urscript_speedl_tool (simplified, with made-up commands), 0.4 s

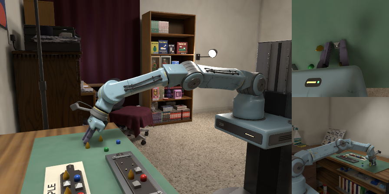R -225 288 776, -49 85 -20, -37 1 93, 24. Base. Camera 1095, 0 17 99, 100 0 0

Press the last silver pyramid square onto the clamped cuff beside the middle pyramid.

speedl(in_tool([0.001, -0.002, 0.001, 0.00, 0.00, 0.00]), a=5)
rq_move(255)
set_base([0.000, 0.000, 0.000])
